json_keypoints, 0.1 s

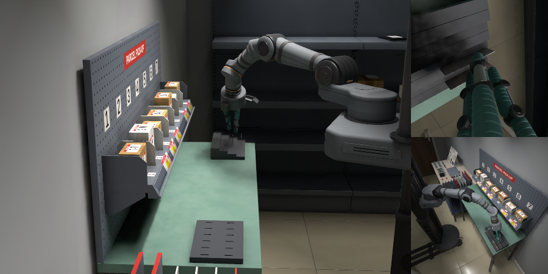R 680 -441 88, 17 -44 -88, 75 -52 41, 22. Camera -175 1602 706, 42 -86 -29, -90 -43 -1
{"arm": {"points": [659.0, -388.5, 193.9, 663.7, -430.0, 79.4, 695.5, -452.2, 96.7]}}

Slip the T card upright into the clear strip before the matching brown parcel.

{"arm": {"points": [657.1, -388.8, 186.8, 662.8, -430.2, 72.3, 694.5, -452.4, 89.8]}}
